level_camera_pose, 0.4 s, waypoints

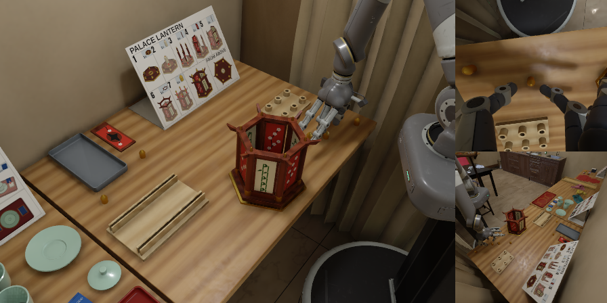R 357 909 1081, -3 100 -3, -75 -4 -66, 44, tips 0 -40 176, 30 125 157, 0 28 178, -30 125 157. Base. Camera 969, 1 69 72, 100 -2 0
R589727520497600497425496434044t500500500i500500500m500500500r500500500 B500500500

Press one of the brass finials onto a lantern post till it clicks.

R589728520497600497425496434032t500510500i500500501r500500499
